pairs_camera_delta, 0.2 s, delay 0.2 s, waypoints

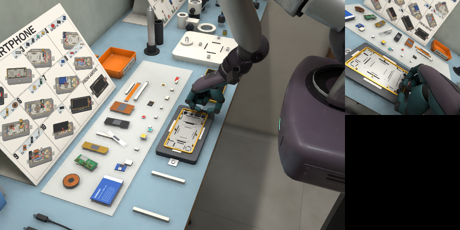R 91 -6 980, 1 83 55, -94 -17 28, 7, tips 18 31 106, 18 63 108, 7 43 74, -10 40 66, -21 39 59. Camera 674, 1 -75 -66

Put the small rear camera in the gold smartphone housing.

position x=-10 y=-4 z=-3 rotation rx=+0.5 ry=-8.2 rz=-6.6 grip=-2 thumb thumb_x=+0 thumb_y=+1 thumb_z=-1 index index_x=+0 index_y=-2 index_z=+0 middle middle_x=+0 middle_y=+0 middle_z=-1 ring ring_x=+0 ring_y=+0 ring_z=+0 little little_x=+0 little_y=+0 little_z=-1
